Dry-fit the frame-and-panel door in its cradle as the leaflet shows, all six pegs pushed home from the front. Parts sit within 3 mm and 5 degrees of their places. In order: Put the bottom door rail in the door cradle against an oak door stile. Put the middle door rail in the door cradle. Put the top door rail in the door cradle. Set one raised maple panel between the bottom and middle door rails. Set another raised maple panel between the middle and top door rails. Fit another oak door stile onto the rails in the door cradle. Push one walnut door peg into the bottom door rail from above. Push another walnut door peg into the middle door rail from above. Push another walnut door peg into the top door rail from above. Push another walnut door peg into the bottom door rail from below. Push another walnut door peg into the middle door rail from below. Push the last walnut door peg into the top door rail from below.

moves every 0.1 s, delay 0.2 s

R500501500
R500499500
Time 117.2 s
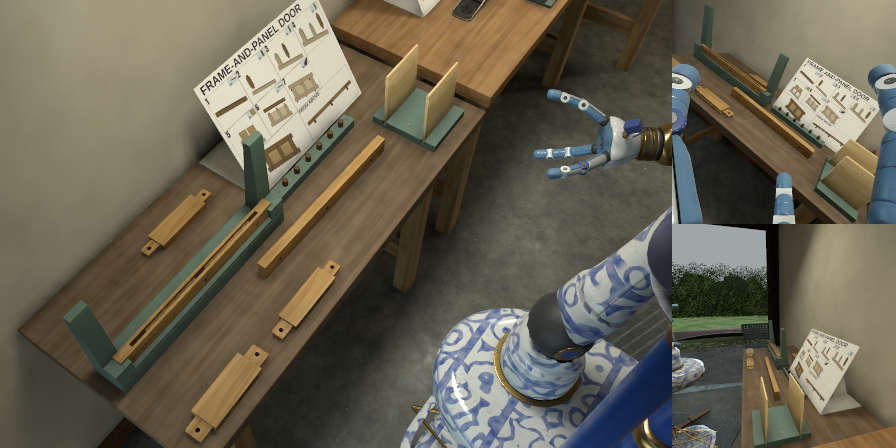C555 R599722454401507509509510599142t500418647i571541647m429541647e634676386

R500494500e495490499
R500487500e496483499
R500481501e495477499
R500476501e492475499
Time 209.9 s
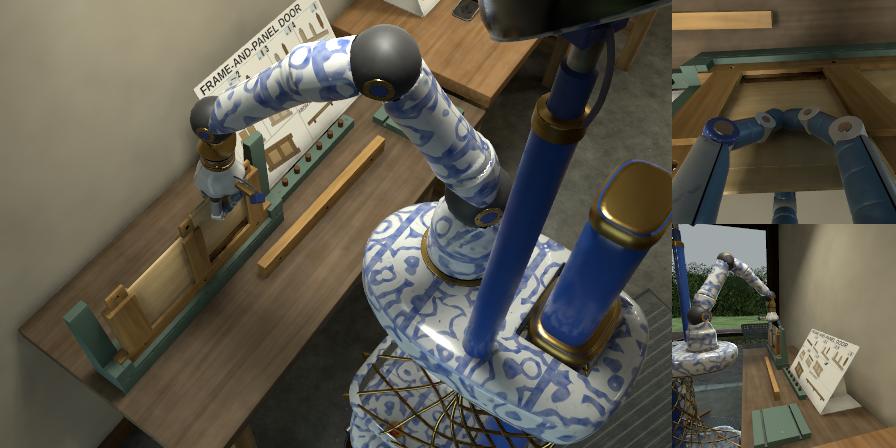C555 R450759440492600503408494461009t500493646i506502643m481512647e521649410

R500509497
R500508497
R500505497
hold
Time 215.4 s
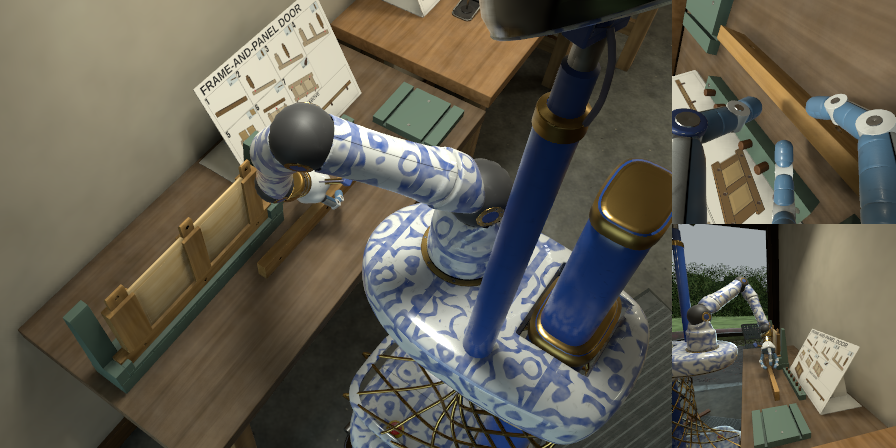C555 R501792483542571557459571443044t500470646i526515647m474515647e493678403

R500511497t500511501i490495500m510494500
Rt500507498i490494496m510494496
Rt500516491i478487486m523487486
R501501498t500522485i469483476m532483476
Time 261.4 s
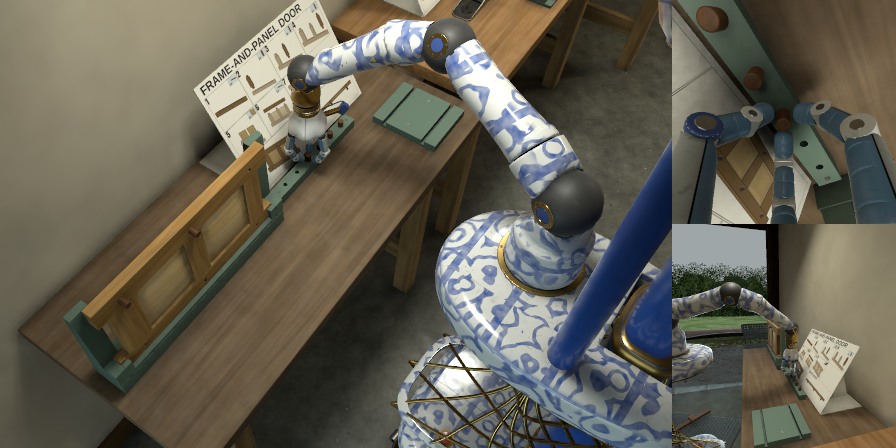C555 R487799510500600499493499400019t500483646i515509647m485509647e552694474

R500500496t500504500i496497500m504498500
Rt500504501i496497500m504498500
Rt500503498i495497497m505497497
Rt500510494i485492491m515492491
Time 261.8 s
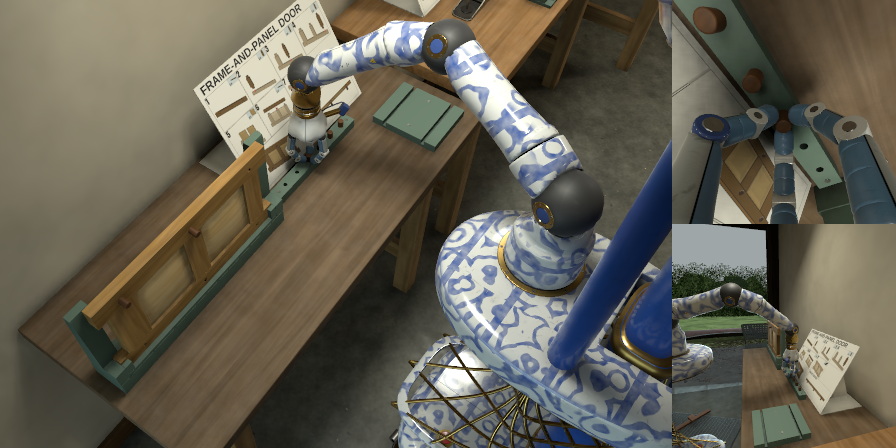C555 R487799510500600499493499400012t500486647i512506647m488507647e552694474

Rt500518489i477487483m523486483
R500499497t500520488i475486481m525486481
R500490497t500519489
R500482497501500500500i476487482
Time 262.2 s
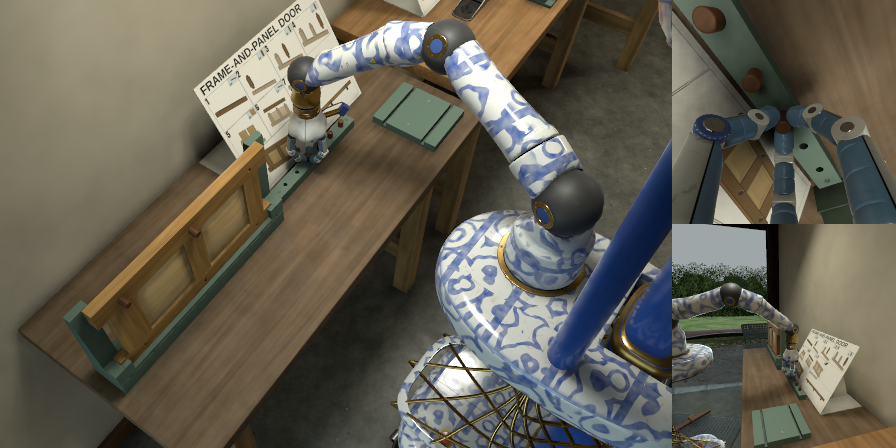C555 R487799510500600499493499400008t500488646i510505646m489506646e552694474

R499480496503497499500m524485482
R499484495506494499500
R499486492510491498500
R499486489513489497500
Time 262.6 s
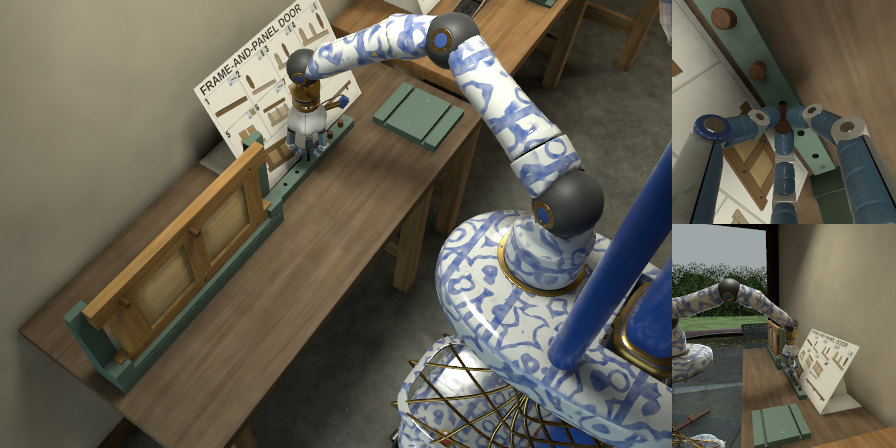C555 R487792509500600503497503400008t500488645i510505646m490506646e552688472

R498485484515488496500
R498485481515488496500
R498485479515487496500
R498485477515487496500
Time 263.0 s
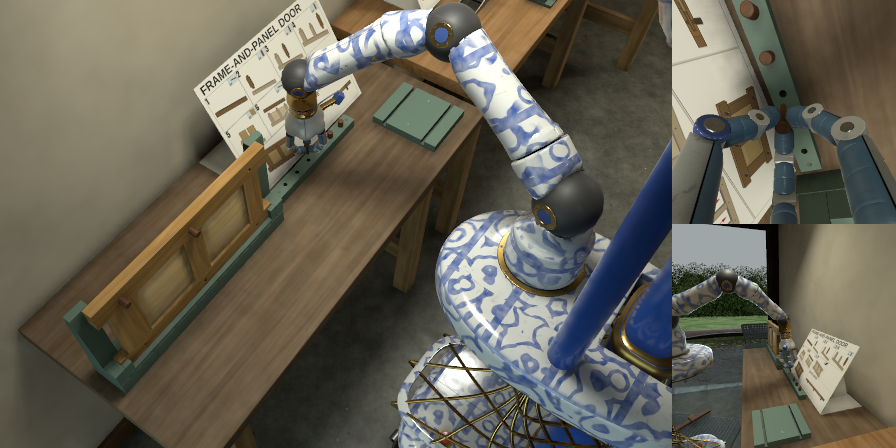C555 R487785505502597523514522404008t500488645i510505646m490506646e549678463

R499486475515487496500
R499487474514487497500
R500487474514487497500
R501487474514487497500e502490491
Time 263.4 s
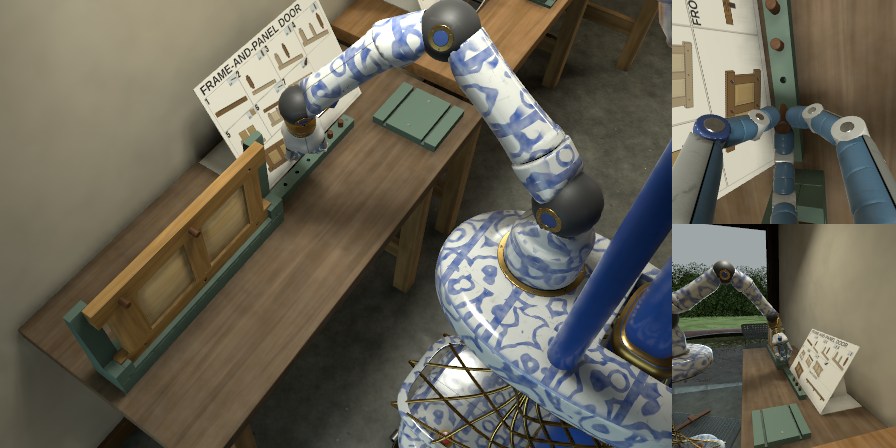C555 R486778497499590543534541415008t500488645i510505646m490506646e546668451

R501488473515487497500e503491492
R501489474515487497500e502492491
R500489474514487497500
R500489475514488498500m523484483
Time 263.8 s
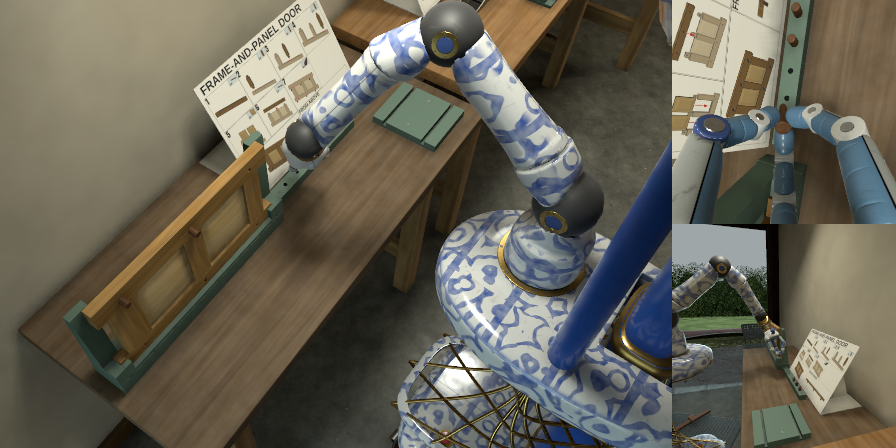C555 R487773488493580559548555432008t500488645i510505646m490506646e545663442

R500490476514488498500
R499490476514487498500
R498490476514487498500
R498490477514487499500
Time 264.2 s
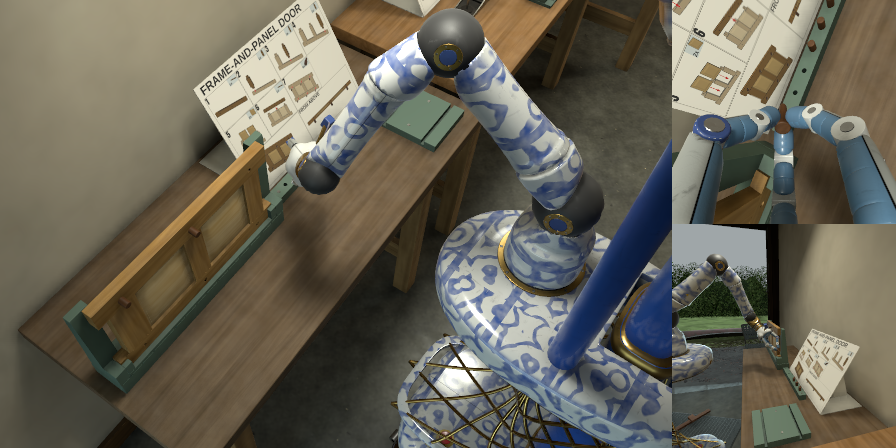C555 R486766478481565573562566458008t500488645i509505646m489506646e543659431

R496490477514486499500
R495490477515486499500
R494490478515487500500
R493491478514487500500
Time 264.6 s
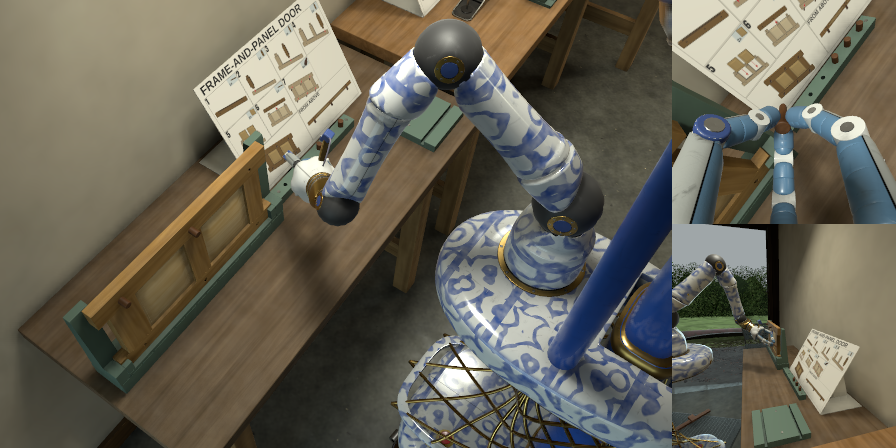C555 R485761469466550580569571486008t500488645i509505646m489506646e541659423

R492491479514486500500
R491491479514486500500
R491491480515487500500
R490491481515486501500
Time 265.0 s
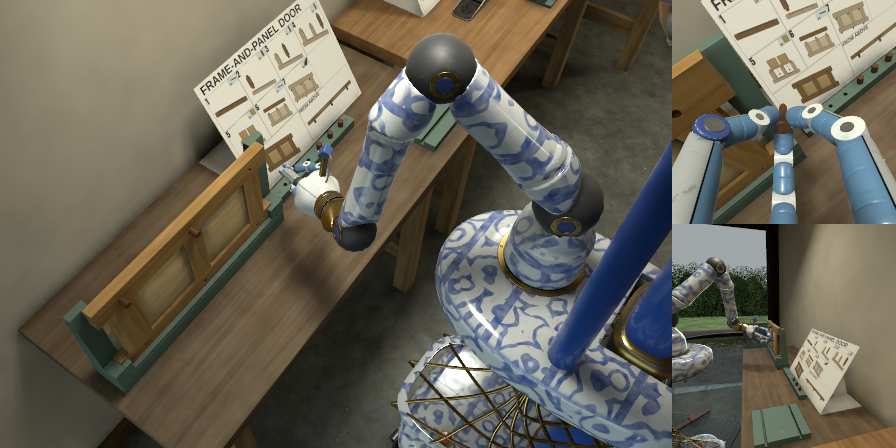C555 R483756461450534580570570514008t500488645i509505646m489506646e538661418

R489492482514486501500
R488493484514486500500
R488494486514486500500i477488483m523484482
R489495488514486501500
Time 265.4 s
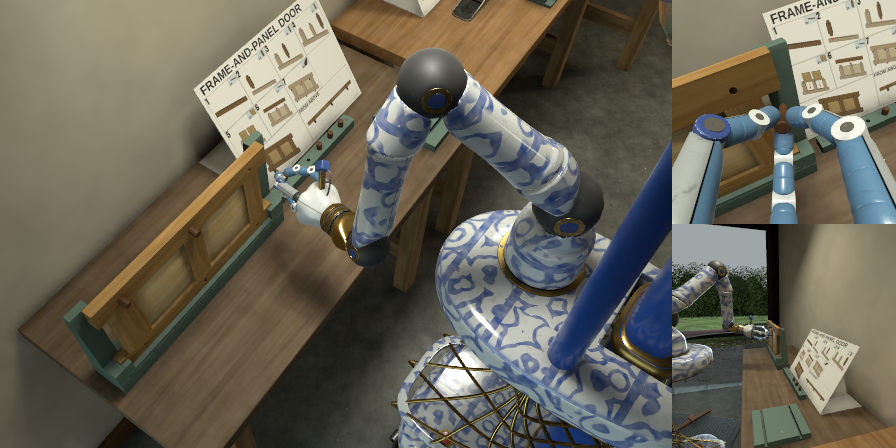C555 R478751454434518573564564542008t500488645i509505646m489506646e535664414

R491497492513487501500
R492498495512488500500
R493499497510490500500
R495500498507493501500
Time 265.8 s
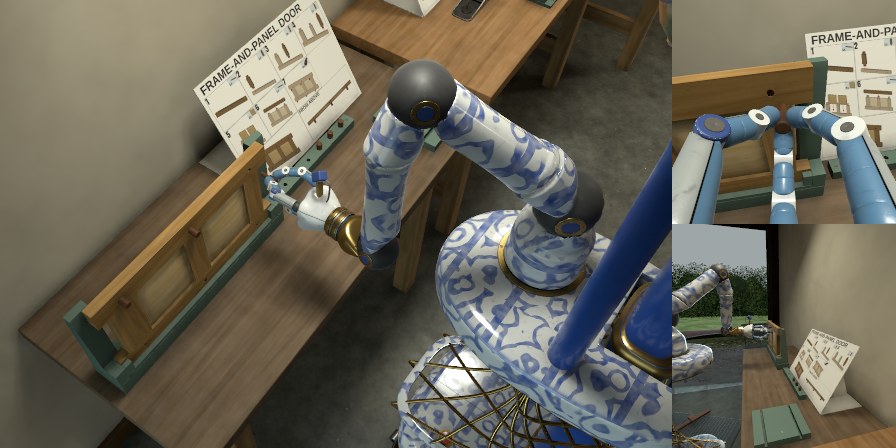C555 R474749451422505562554554564008t500488645i509505646m489506646e532667413

R497501498504496501500
hold
hold
hold
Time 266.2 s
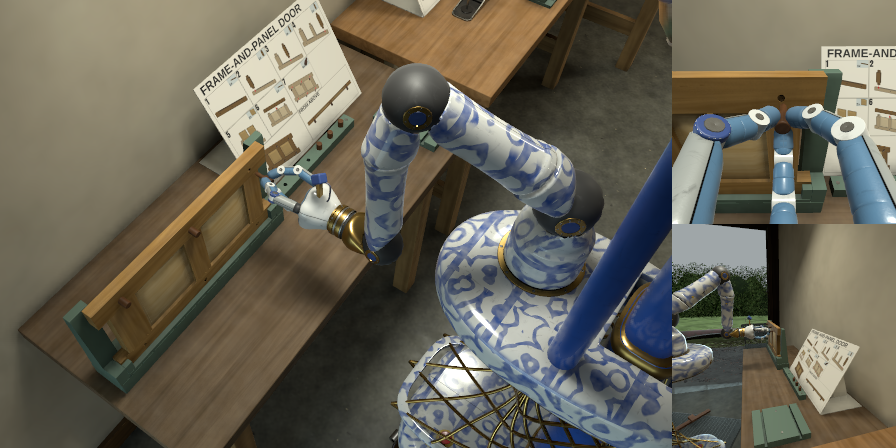C555 R473749450417501556549550571008t500488645i509505646m489506646e530669414

hold
R497501498
R497502497
hold
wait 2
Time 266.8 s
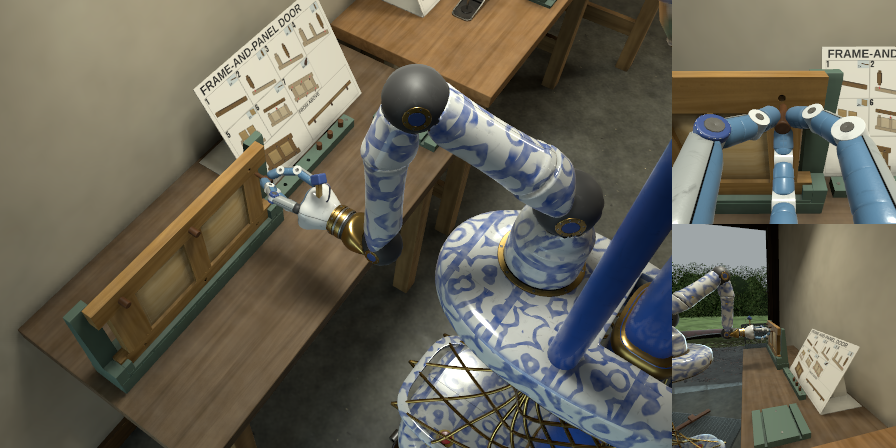C555 R473749450417501557549550571008t500488645i509505646m489506646e530669413

R495500500501499500500
R491499502
R491499503
R492500503
R492500503
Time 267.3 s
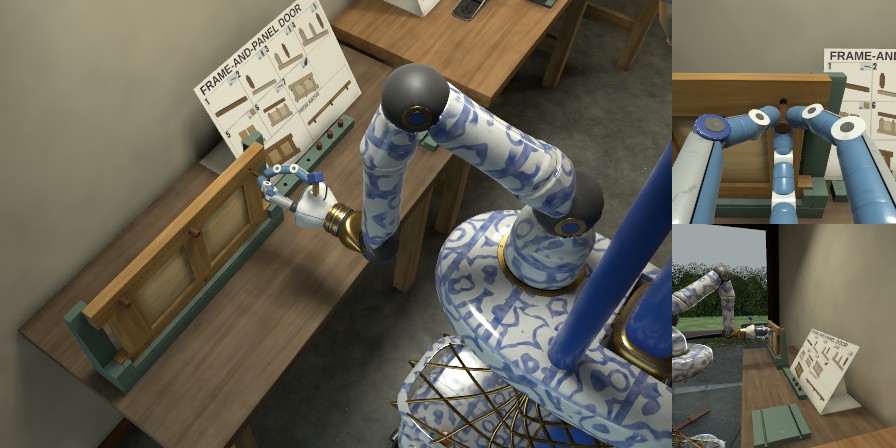C555 R471748451417501556549549572008t500488645i509505646m489506646e530669414

R491501503
R490501504
R490501504
R491501504
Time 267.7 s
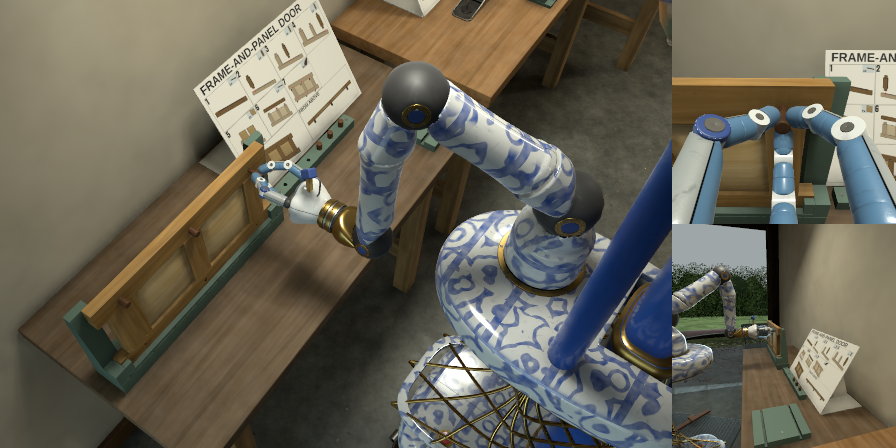C555 R468748454417501556549550572008t500488645i509505646m489506646e530669415

R492500502
R495500500
Rt500519488i478488484
hold
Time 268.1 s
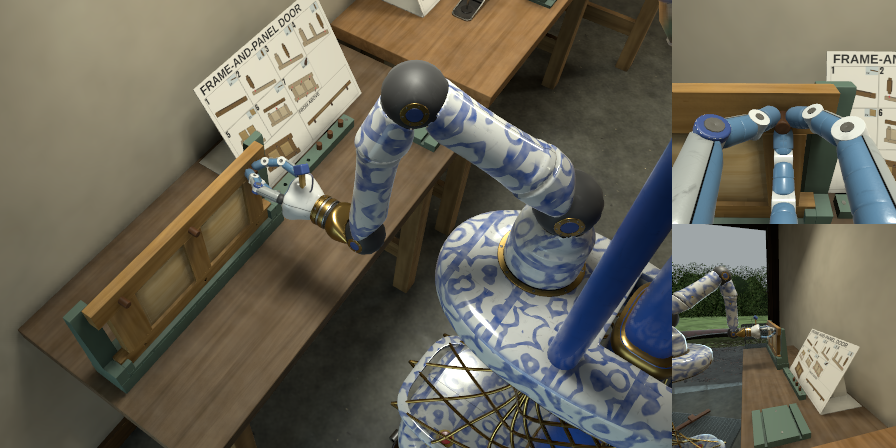C555 R465748455417501556549549572008t500488645i509505645m489506646e530669416

hold
R498501498500500500500
Rt500510495i488494493m513491492
Rt500500501i499500500m501500500
Rt500499500i501500500m499500500
Rt500499500i501501500m499501500
Rt500498499i502501499m499501499
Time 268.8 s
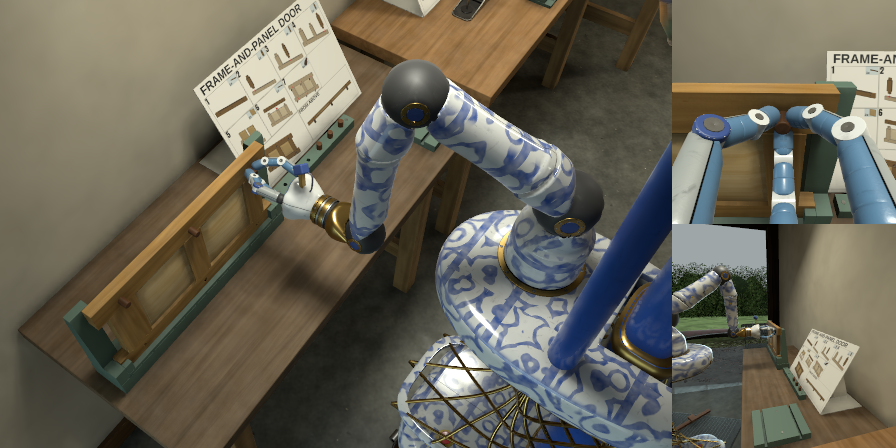C555 R465748455417501556549549572011t500486646i510506646m487507647e531669416

Rt500498499m498501499
Rt500493500i507504500m494503500
Rt500494501i507504501
hold
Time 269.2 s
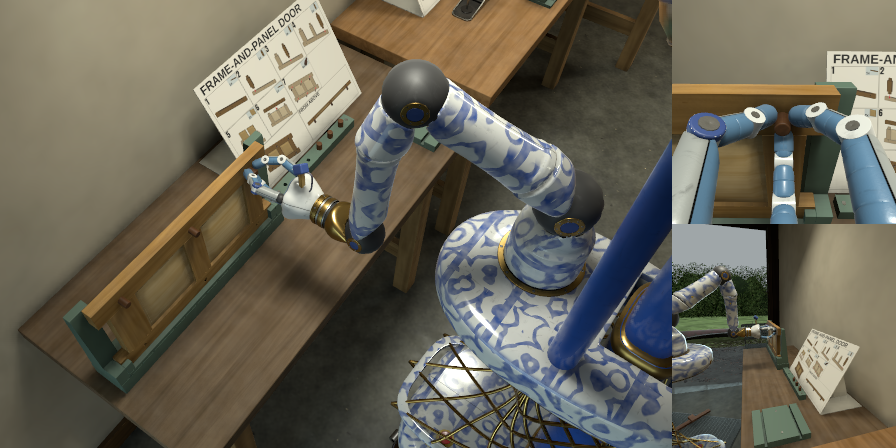C555 R465748456417501556549549572017t500483645i513507645m485508646e530669416

Rm498502501
hold
hold
R508501492t500499500
R517500486499500500500
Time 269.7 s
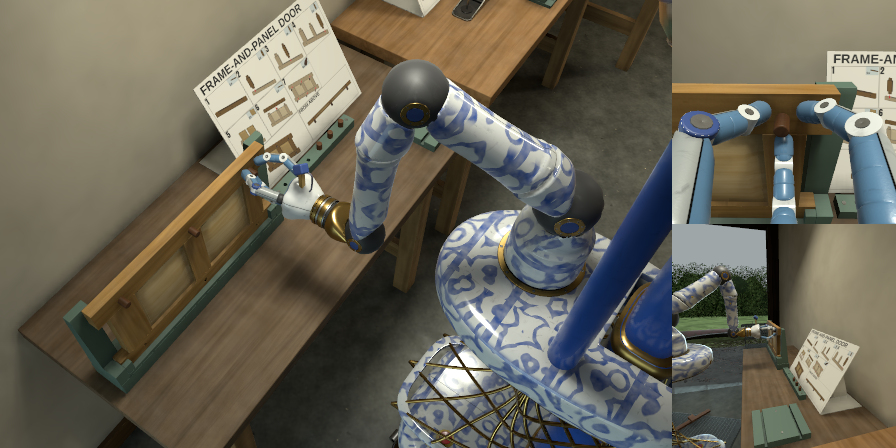C555 R465748455417501556549549572027t500479646i518511646m481511647e531669416

R516498488495504500500
R510496495489508500500
R508492501486510499500
R509488505485511499500
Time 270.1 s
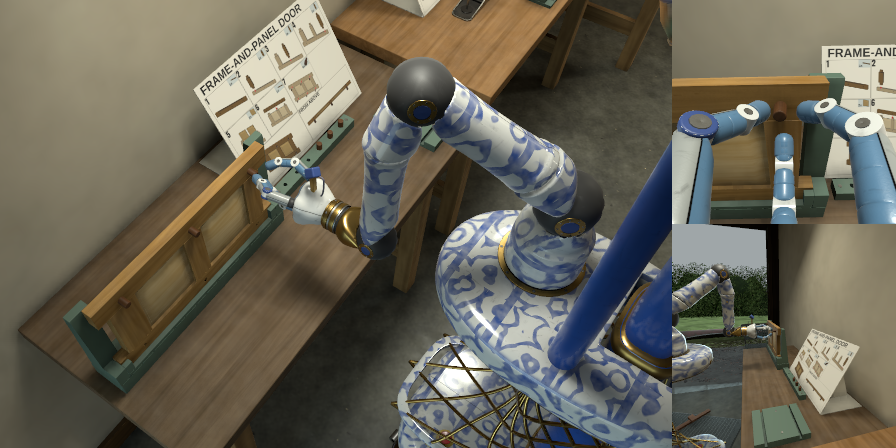C555 R472747452420506560553555565028t500478646i518511646m481511647e534665415

R509486509484512499500
R508486513484512499500
R507487516484512499500
R506488518484512499500
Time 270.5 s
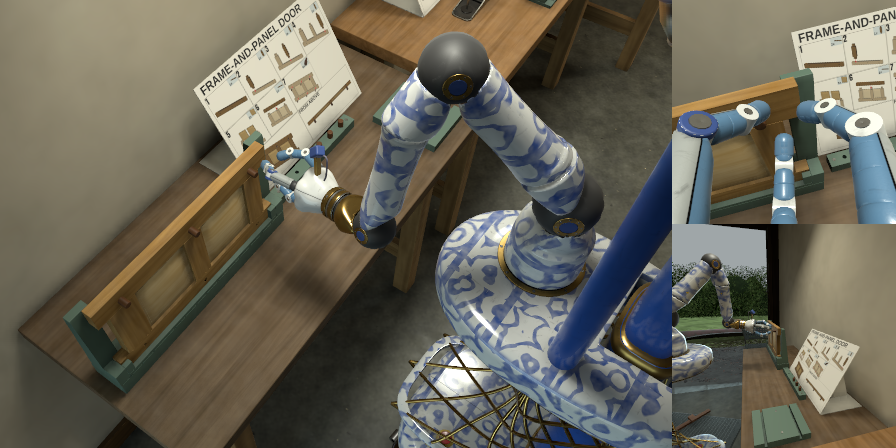C555 R477742457431522569563566542028t500478646i518511646m481511647e545654415

R503490519484512499500
R502493520484511500500
R500496521484511500500
R499498521484512500500
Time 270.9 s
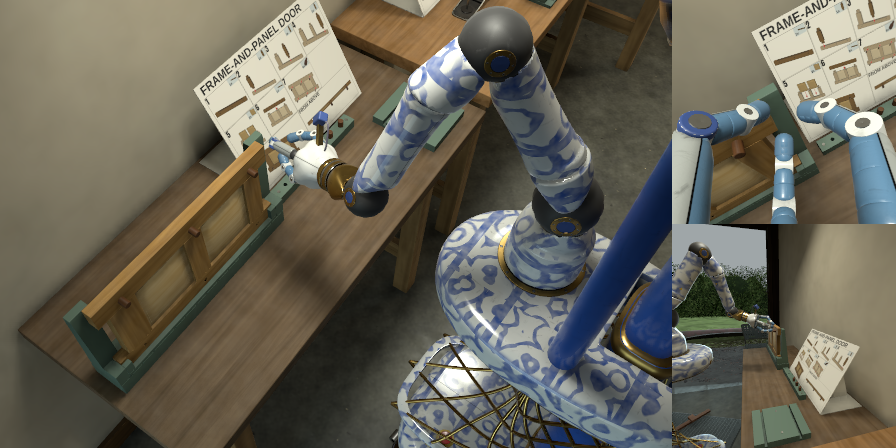C555 R480738466443540572568572514028t500478646i518511646m481511647e557646417

R498501521484512500500
R497503521485512501500
R497505520485512501500
R497507520485513501500
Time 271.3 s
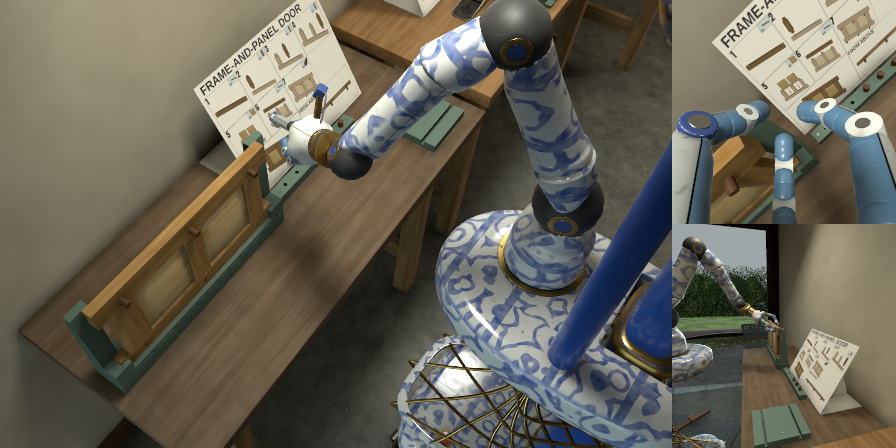C555 R480739476456556570568572485028t500478646i518511646m481511647e561644420

R498508520485513501500
R500509520486513501500
R502510519486513501500
R503510518486514501500
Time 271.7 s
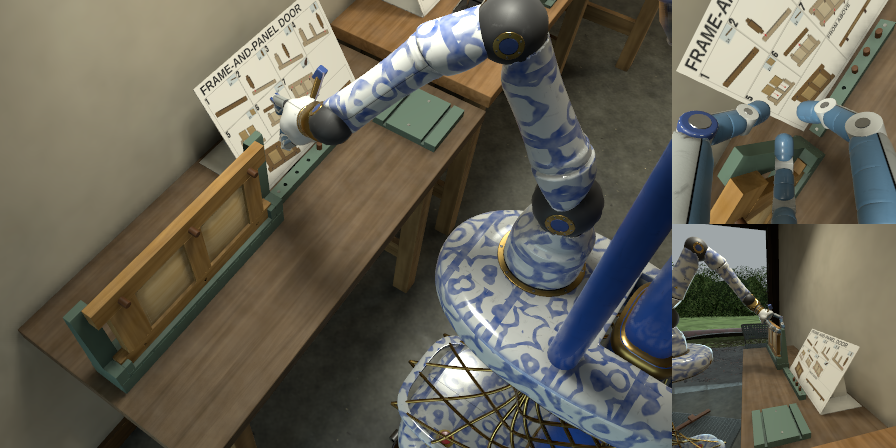C555 R480742485468570564561567458028t500478646i518511646m481511647e560646424

R503509517487513502500
R503509515488512501500
R503508511490509501500
R502507507493506500500
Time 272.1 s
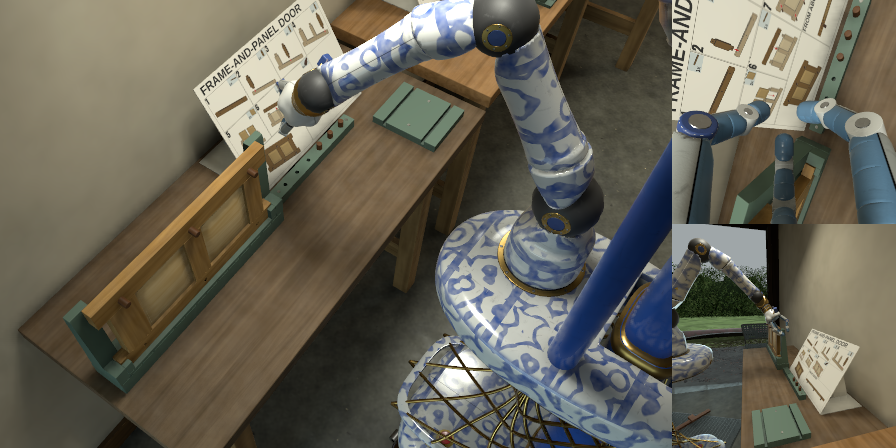C555 R482745494477580555549558435028t500478646i518511646m481511647e559648431

R501505502496503500500
R500503498
hold
hold
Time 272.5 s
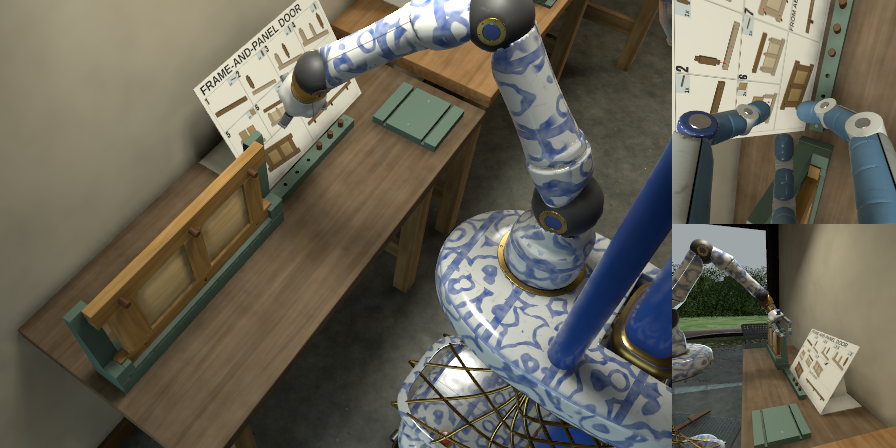C555 R482746497479584550545554429028t500478646i518511646m481511647e559649434

hold
hold
R501503496
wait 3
R500504497
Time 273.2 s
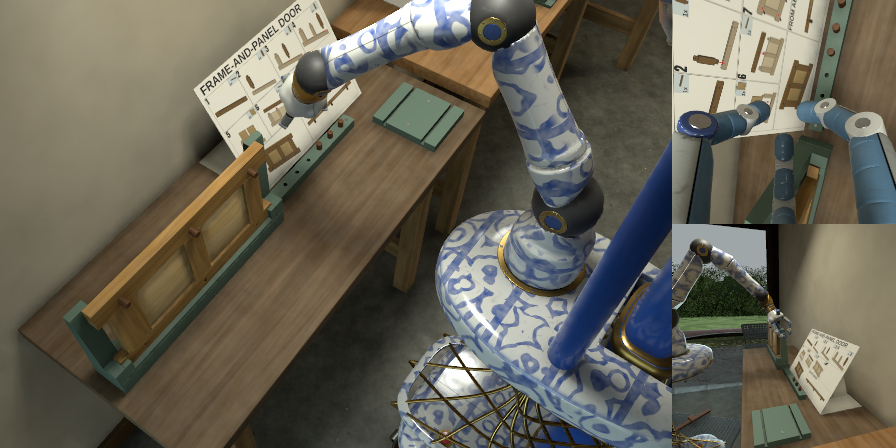C555 R483746496479584550545554429028t500478646i518511646m481511647e559649434

R500509497e501514518
R500515497e501521518
R499521496e501527519
R500526496e500529520
R500530497e499531520
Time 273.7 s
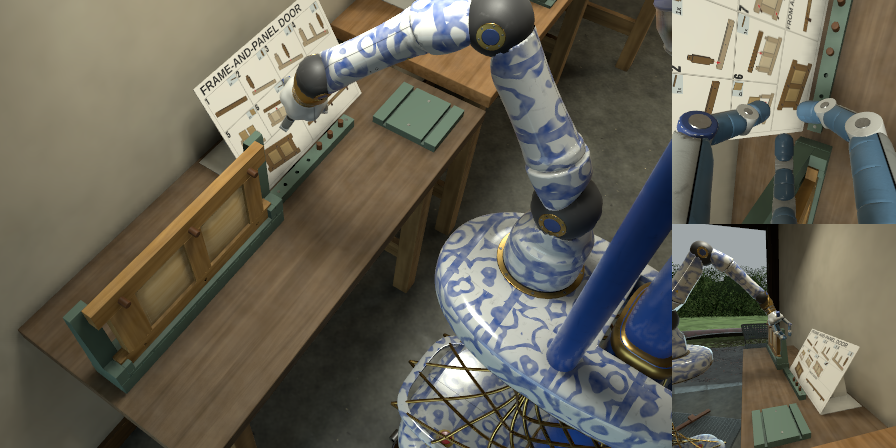C555 R483750496479584550545554429028t500478646i518511646m481511647e559654433

R500528497e499530520
R500525497e500529520
R500522497e502528519
R500524497e501529519
